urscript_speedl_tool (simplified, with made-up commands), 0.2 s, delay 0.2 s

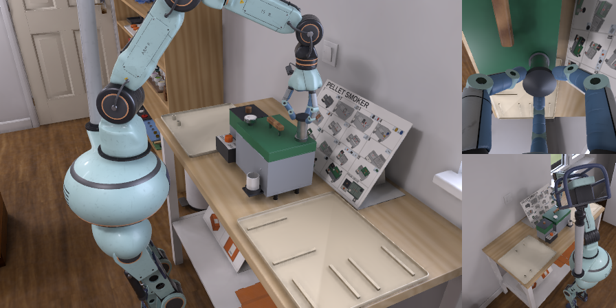R 211 517 1130, 2 100 -1, 99 -2 -11, 40, tips 0 -27 146, 24 14 146, -25 15 146. Base. Camera 786, 0 50 87, 100 1 0

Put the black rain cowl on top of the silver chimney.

speedl(in_tool([0.000, 0.000, 0.000, 0.00, 0.00, 0.00]), a=5)
rq_move(170)
set_thumb([0.000, -0.019, 0.001])
set_index([0.027, 0.012, 0.001])
set_middle([-0.023, 0.012, 0.001])
set_base([0.000, 0.000, 0.00])
